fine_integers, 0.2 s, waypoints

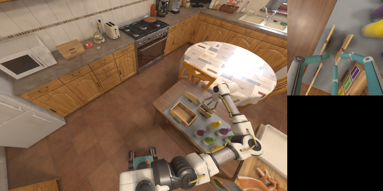R 481 -678 135, -1 1 -100, -52 85 1, 34, tips 0 -23 200, 20 12 200, -20 12 200. Base. Camera 140 -20 980, 54 -6 -84, -13 -99 -1
48056,-67819,13496,8463,-30219,-193,3407,0,-2348,19955,2023,1179,19973,-2022,1181,19972,0,0,0

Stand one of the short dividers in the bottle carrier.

47544,-72460,11708,9130,-30065,-31,3409,0,-2309,19982,2049,1205,19981,-2048,1208,19980,1,19,-1
